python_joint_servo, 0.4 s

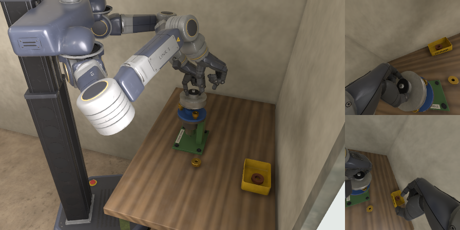R joints 68 101 -66 109 92 -75 27, 463 -224 387, 0 0 -100, 95 31 0, 17, tips 14 24 125, 15 70 126, 7 43 74, -10 41 66, -22 40 60. L joints 9 87 -87 101 50 -95 89, 459 -37 255, 1 2 -100, -100 0 -1, 20, tips 12 -22 124, 15 -70 125, 7 -45 63, -10 -43 56, -22 -42 51. Torso joints 581. Base. Camera 248 -970 821, 11 81 -58, 99 -12 2
right.servo_j([1.193, 1.754, -1.161, 1.907, 1.598, -1.312, 0.478])
right.gripper.move(0.017)
right.move_thumb(0.014, 0.024, 0.125)
right.move_index(0.015, 0.070, 0.126)
right.move_middle(0.007, 0.043, 0.074)
right.move_ring(-0.010, 0.041, 0.066)
right.move_little(-0.022, 0.040, 0.060)
left.servo_j([0.149, 1.516, -1.523, 1.763, 0.869, -1.655, 1.562])
left.gripper.move(0.020)
left.move_thumb(0.012, -0.022, 0.124)
left.move_index(0.015, -0.070, 0.125)
left.move_middle(0.007, -0.045, 0.063)
left.move_ring(-0.010, -0.043, 0.056)
left.move_little(-0.022, -0.042, 0.051)
torso.move(0.581)
base.move(0.000, 0.000, 0.000)

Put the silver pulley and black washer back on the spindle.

right.move_thumb(0.014, 0.024, 0.124)
right.move_index(0.016, 0.069, 0.126)
right.move_middle(0.007, 0.044, 0.073)
right.move_little(-0.021, 0.040, 0.060)
left.servo_j([0.148, 1.520, -1.514, 1.765, 0.877, -1.665, 1.557])
left.gripper.move(0.005)
left.move_thumb(0.016, -0.050, 0.116)
left.move_index(0.019, -0.042, 0.115)
left.move_middle(0.007, -0.044, 0.063)
left.move_little(-0.022, -0.042, 0.050)
